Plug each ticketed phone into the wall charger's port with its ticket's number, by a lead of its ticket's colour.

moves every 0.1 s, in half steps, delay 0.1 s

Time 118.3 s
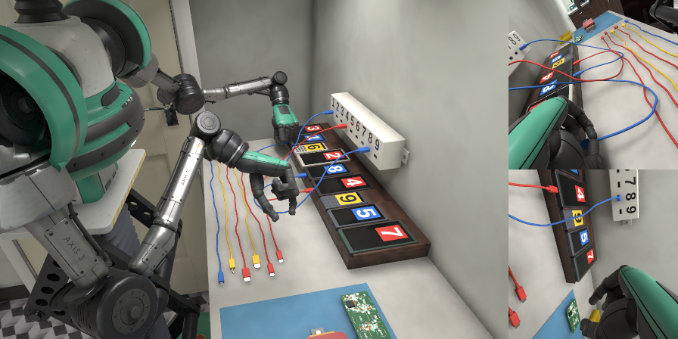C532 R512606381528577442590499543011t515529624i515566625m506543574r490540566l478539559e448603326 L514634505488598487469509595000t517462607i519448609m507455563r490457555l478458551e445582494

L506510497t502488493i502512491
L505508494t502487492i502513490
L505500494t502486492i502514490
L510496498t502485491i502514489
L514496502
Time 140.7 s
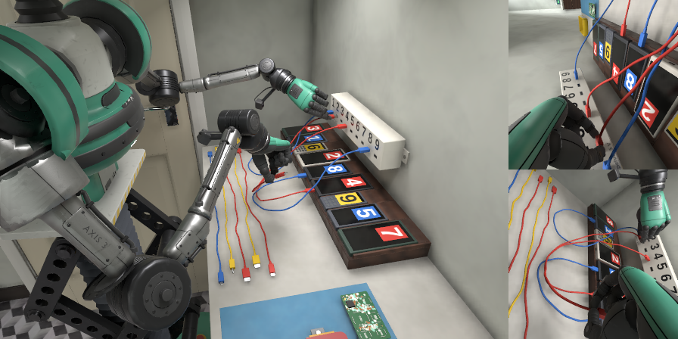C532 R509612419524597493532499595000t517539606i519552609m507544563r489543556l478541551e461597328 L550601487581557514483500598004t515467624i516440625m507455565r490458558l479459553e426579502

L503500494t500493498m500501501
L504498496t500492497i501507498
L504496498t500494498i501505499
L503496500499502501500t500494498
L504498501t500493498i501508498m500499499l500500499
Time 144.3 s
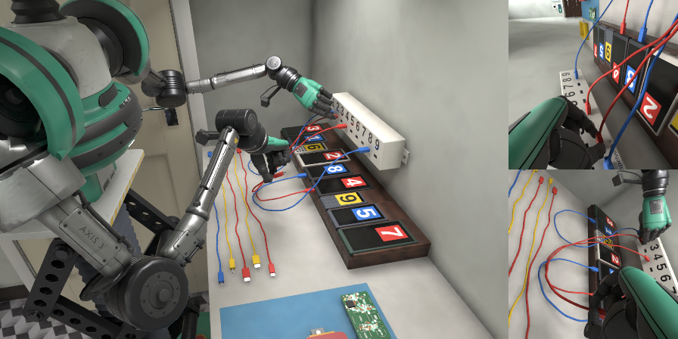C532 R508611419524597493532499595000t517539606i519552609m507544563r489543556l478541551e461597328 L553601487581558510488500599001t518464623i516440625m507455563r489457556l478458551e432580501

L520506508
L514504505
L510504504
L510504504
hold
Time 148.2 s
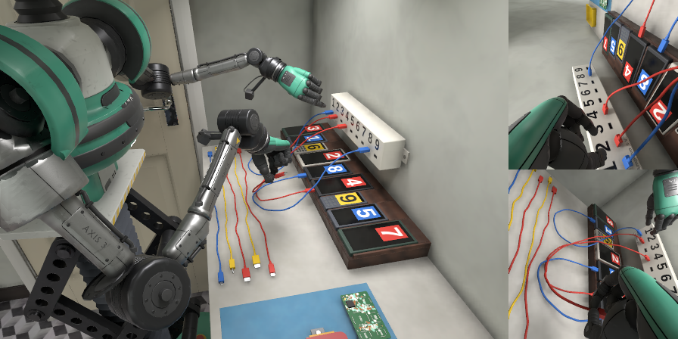C532 R509612419524597493532499595000t517539606i519552609m507544563r489543556l478541551e461597328 L544591486578558525469502595010t515471624i515434626m507457570r490460561l478460556e420575506

L500504497494464500500r500500502
L497508494496464502500m500500502r500500502
L493510490494462503500m500500502l500500502
L489514485493462505500m500499502r500499501
L485518481493464507500r499499501l501501502
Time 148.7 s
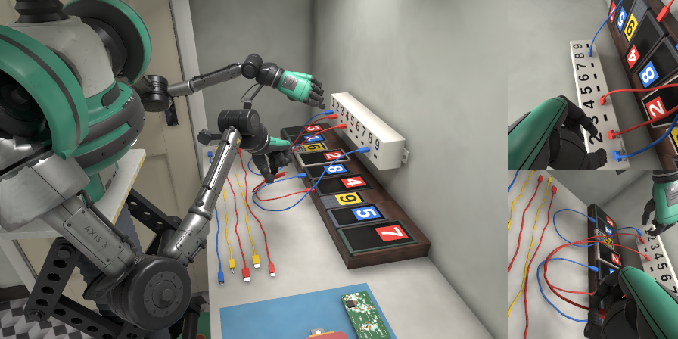C532 R509612419524597493532499595000t517539606i519552609m507544563r489543556l478541551e461597328 L542593485565561546439505579010t515471624i515434626m506458573r491461565l478460558e418582500

L481520477495464509500m500499501
L476526470493464510500
L472530463492466512500
L466534457491468513500
L464534456489470515500
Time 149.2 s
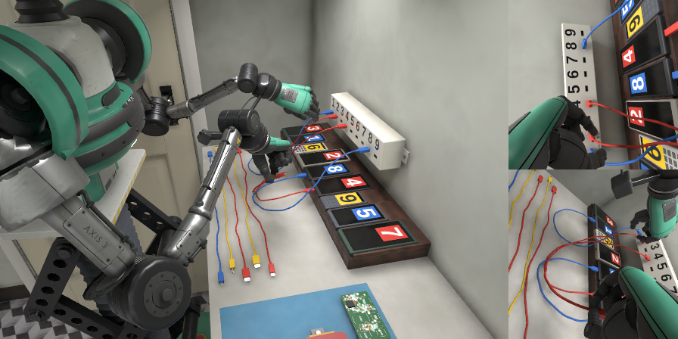C532 R509612419524597493532499595000t517539606i519552609m507544563r489543556l478541551e461597328 L535600478542569559417503555011t515471624i515434626m506457574r490460566l479461560e420595485

L467532462491474513500
L476524470493482510500
L487514485497490506500
hold
hold
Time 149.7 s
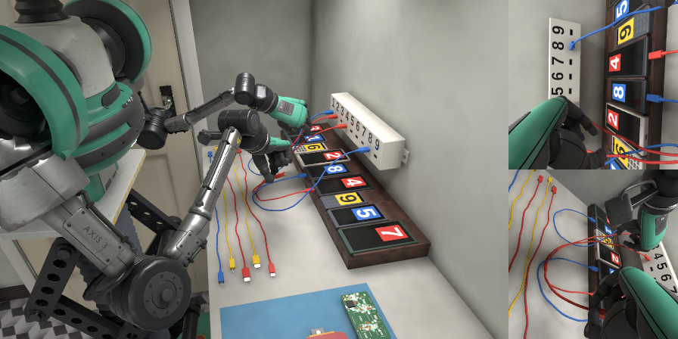C532 R509612419524597493532499595000t517539606i519552609m507544563r489543556l478541551e461597328 L528607471525576561408499540011t515471624i515434626m506457574r490460566l479461560e420601475

hold
B499502506
B497508520
B495515538
L497500506 B493520553
B491524563
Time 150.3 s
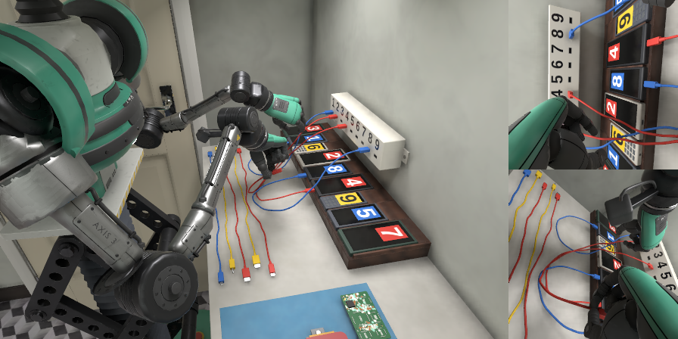C532 R507612423524597494528499596000t517539606i519552609m507544563r489543556l478541551e463597333 L524607476522575562407498536011t515471624i515434626m506457574r490460566l479461560e414601478

B490525566
B491524563
B492520555
B494515542
B497509524
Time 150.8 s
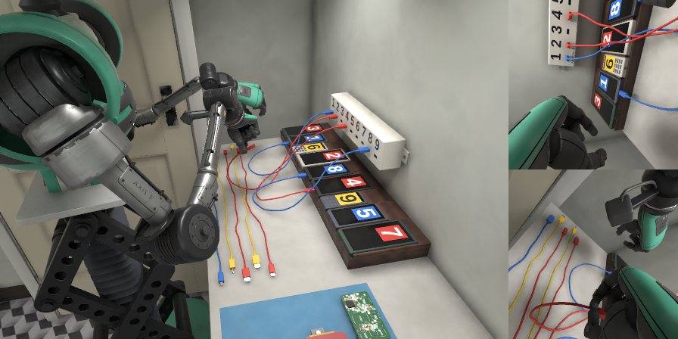C532 R489612458525597499504500600000t517539606i519552609m507544563r489543556l478541551e469597357 L492607513507576565401499512011t515471624i515434626m506457574r490460566l479461560e389601486

hold
hold
hold
hold
hold
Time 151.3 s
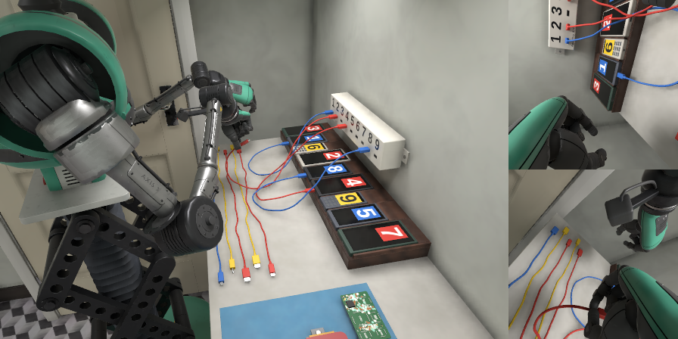C532 R486612462525597501500499600000t517539606i519552609m507544563r489543556l478541551e469597361 L487607518504575565400498508011t515471624i515434626m506457574r490460566l479461560e384601487

hold
hold
hold
hold
R528508499500500506500
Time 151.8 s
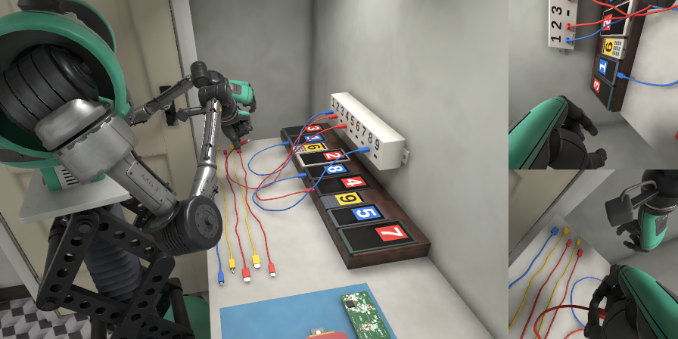C532 R485612463525597501500499600000t517539606i519552609m507544563r489543556l478541551e469597361 L487607518504576565400498508011t515471624i515434626m506457574r490460566l479461560e384601487

R559518500500502508500
R586528501501502514500
R598536503502502518500
R594544510504500522500
R579550518505496524500e529478521
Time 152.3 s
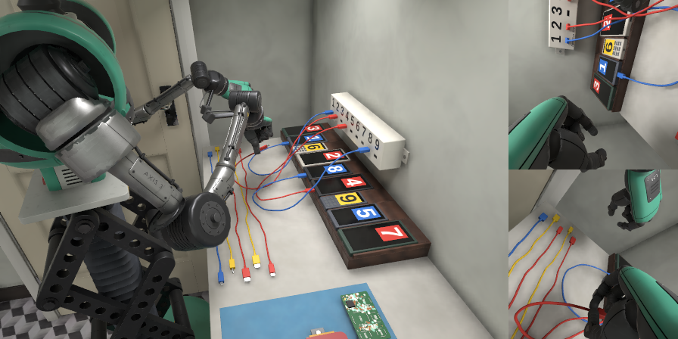C532 R501617463515599501501499600000t517539606i519552609m507544563r489543556l478541551e474595362 L487607518504575565400499508011t515471624i515434626m506457574r490460566l479461560e384601487

R559552525508494524500e531474526
R545552528509494522500e521478533
R532548530509494519500
R521540527509496517500
R511524515505498510500
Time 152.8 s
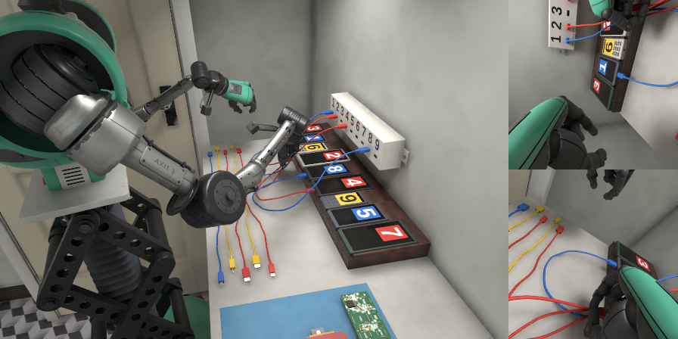C532 R516631469494600508497492600000t517539606i519552609m507544563r489543556l478541551e480589370 L487607518504575565400498508011t515471624i515434626m506457574r490460566l479461560e384601487

R502508504
hold
hold
hold
hold
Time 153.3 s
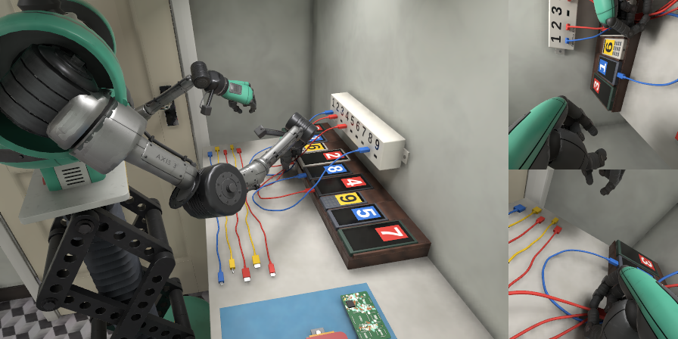C532 R517634472489599510497490599000t517539606i519552609m507544563r489543556l478541551e480588373 L487607518504575565400498508011t515471624i515434626m506457574r490460566l479461560e384601487

R507498501500498506500
R511496502499498513500
R513492504498498514500
R511492502498498511500
R508496500499498507500
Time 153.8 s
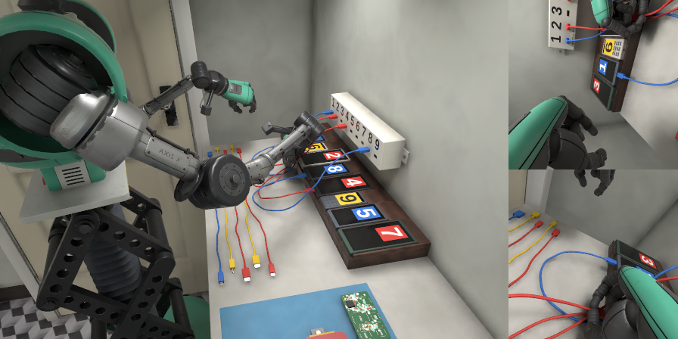C532 R519633472482598508496491599000t517539606i519552609m507544563r489543556l478541551e482585377 L487607518504575565400498508011t515471624i515434626m506457574r490460566l479461560e384601487

R503502497
R500508500
R500514503
R499508507
R500502506
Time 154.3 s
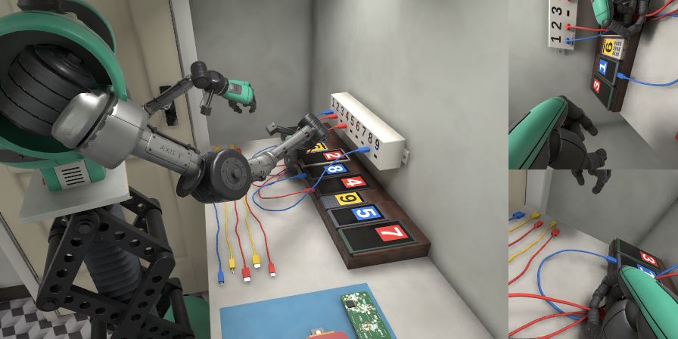C532 R520634472479597508495491599000t517539606i519552609m507544563r489543556l478541551e482584379 L487607518504575565400498508011t515471624i515434626m506457574r490460566l479461560e384601487

R501494501
R504488496
R505490494
R504498496
R503506500
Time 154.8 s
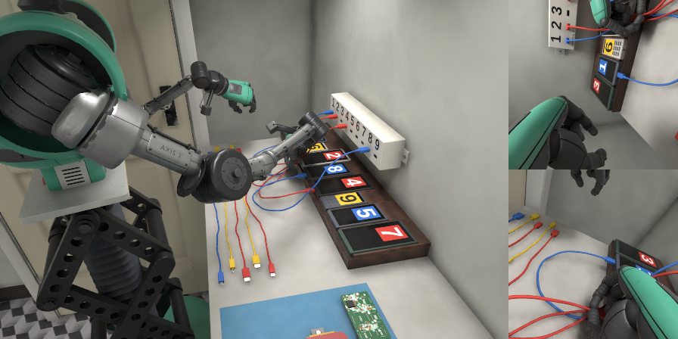C532 R520633472479598508495491599000t517539606i519552609m507544563r489543556l478541551e483584379 L487607518504576565400498508011t515471624i515434626m506457574r490460566l479461560e384601487

R502512504
R502508507
R503502506
R509498505
R514496502
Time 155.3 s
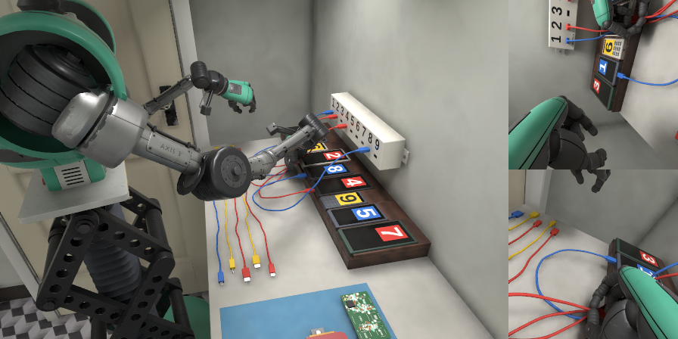C532 R521634473480598508495491599000t517539607i519552609m507544563r489543556l478541551e482583380 L486607518504575565400499508011t515471624i515434626m506457574r490460566l479461560e384601487

R520496502
R524496500
R528496499
R531496499
R531496499
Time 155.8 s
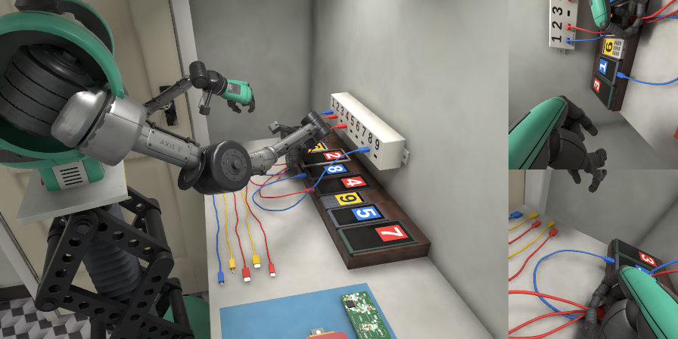C532 R522633473479597508495491599000t520538607i519552609m507544563r489543556l478541551e483581382 L486607518505575565400499508011t515471624i515434626m506457574r490460566l479461560e384601487

R527498498
R514502494
R502502491
R500502492
hold
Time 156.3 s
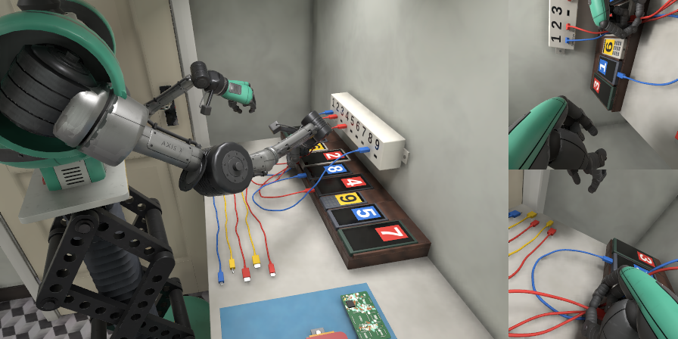C532 R522633473480598508495491599000t520539607i519552609m507544563r489543556l478541551e483582381 L487607518504576565400499508011t515471624i515434626m506457574r490460566l479461560e384601487

hold
hold
hold
Rt500513491i503486490
Rt499506495i501495494m500500504r501499502l501500501
Rt499497500i500505498m500500507r501498506l501498506
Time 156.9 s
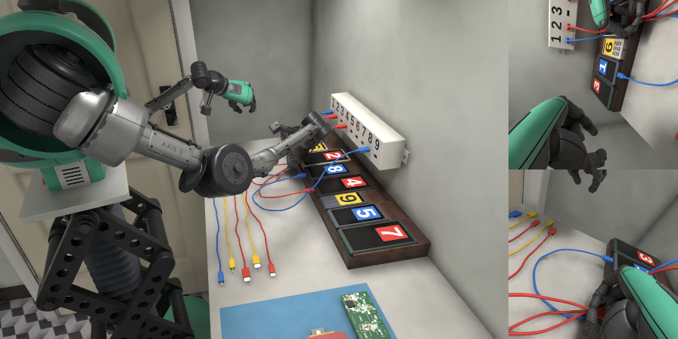C532 R522633473480598508495491599000t519539607i519552609m507544564r489543556l478541551e483582381 L487607518504576565400499508011t515471624i515434626m506457574r490460566l479461560e384601487

Rt499493500i499509499m500499509r500498508l501498507
Rt499492501i499509500
Rt499494500i499508500r500500504l500499504
Rt499498500i499505500m499500502
Ri500501500
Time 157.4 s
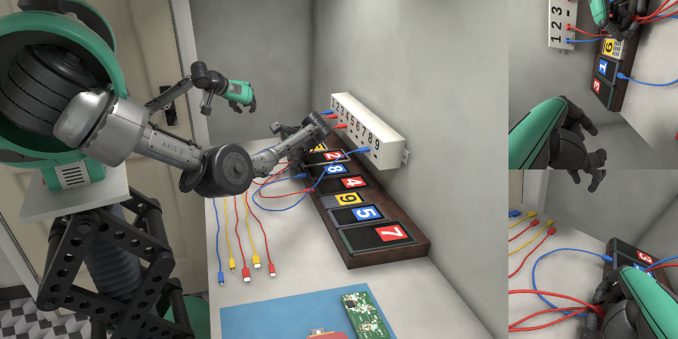C532 R523633472480598508496491599007t518531607i518563608m507543573r490540565l478539559e483582381 L487607518504575565400498508011t515471624i515434626m506457574r490460566l479461560e384601487

Rt500501500i500498500m500500501l501500501
hold
R499490501l501501501 L494502500503498500500
R494468503501500499500l500501500 L485510502507492501500
R486444506502502491500 L472518504510484501500
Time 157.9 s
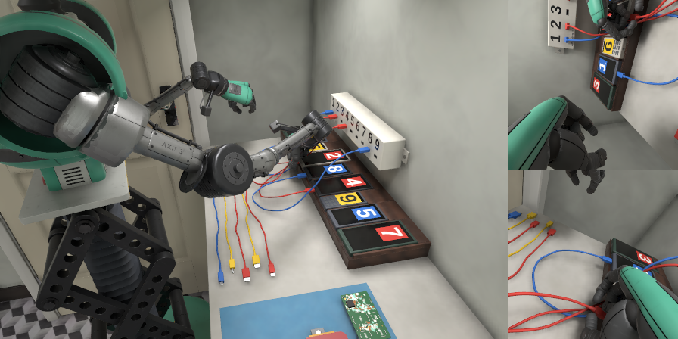C532 R522632473480598508495491599006t518532607i518562608m506543574r490541566l479539561e483582381 L486607518503574567400498507011t515471624i515434626m506457574r490460566l479461560e383601487

R469428513504504481500l500500499 L461524507516478501500
R458430502502510477500e499520448 L452528508520476502500
R455450475504522481500e494528424 L449530508520476502500
R460474449504530487500 L452532508520474502500
R466488436504534490500 L455532507519474504500
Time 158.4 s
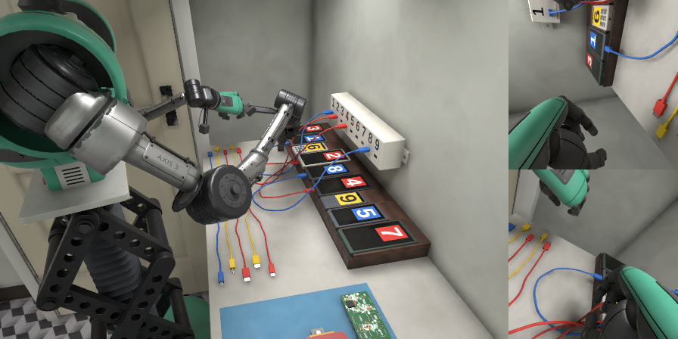C532 R514617471496599512506488599006t518532606i518562608m506543574r490541566l479539560e483587369 L474614521488564576401498487011t515471624i515434626m506457574r490460566l479461560e375602481

R470494432504536493500 L458528507519476504500
R470496432504536496500 L465524508514482502500
R472498433503536494500 L476516505510488501500
R475500430503536494500
R477500427500536494500 L497500500501498501500
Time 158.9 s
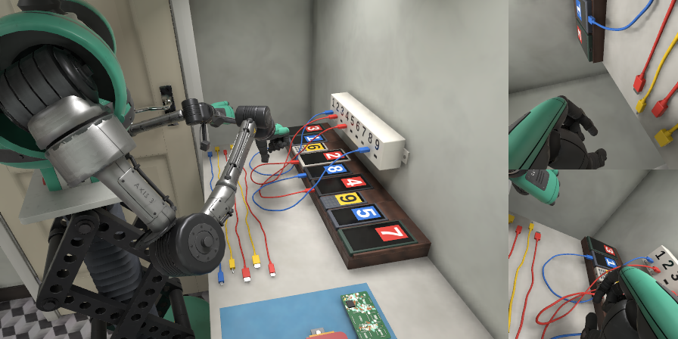C532 R507616455507599515534484593006t518532606i518562608m506543574r490541566l479539560e472595347 L465620523475553581404499471011t515471624i515434626m506457574r490460566l479461560e370602475

R480502427497536494500
R483504427496536496500
R487506425493536496500
R491508424490534496500
R497510424489534498500
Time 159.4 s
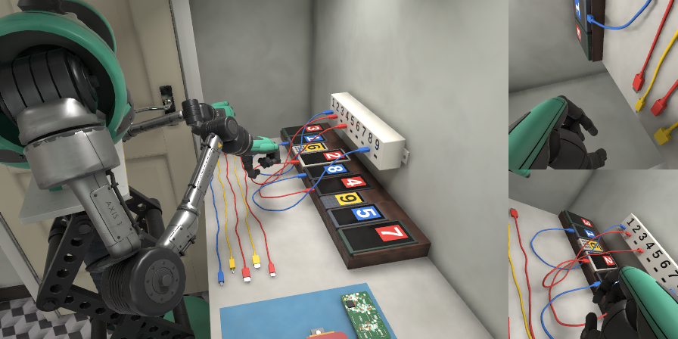C532 R501616433516598509564483575006t518532606i518562608m506543574r490541566l479539560e458598333 L464620523474553581405499470011t515471624i515434626m506457574r490460566l479461560e370602474

R501514422487536499500
R504516422484534499500
R508516423483534501500
R513516424482534502500
R515518424479532502500
